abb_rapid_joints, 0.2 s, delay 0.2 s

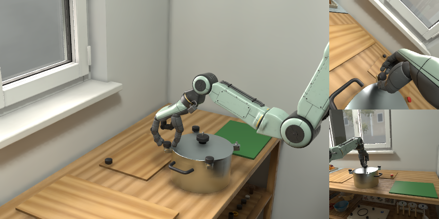R joints -13 12 97 8 -72 -13, 629 171 938, 0 -1 -100, 90 44 0, 32, tips 19 30 148, 30 81 150, 8 82 150, -13 49 79. Torso joints 770. Base. Camera -448 1210 1662, 67 -64 -37, -68 -73 2
MoveAbsJ [-12.7,12.1,96.6,8.0,-72.5,-13.2], vmax, fine, tool0;
g_MoveTo 32.1;
Set_thumb [18.8,30.4,148.2];
Set_index [30.5,81.4,150.1];
Set_middle [8.4,81.8,149.6];
Set_ring [-13.3,48.6,79.5];
Set_torso [770.0];
Set_base [0.0,0.0,0.0];

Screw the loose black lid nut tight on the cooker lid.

MoveAbsJ [-6.6,18.3,87.7,27.6,-81.4,-48.3], vmax, fine, tool0;
g_MoveTo 32.5;
Set_thumb [19.0,30.3,148.2];
Set_index [30.4,81.3,150.2];
Set_middle [8.4,82.6,149.6];
Set_ring [-13.3,48.7,78.8];
Set_base [0.1,0.0,0.0];
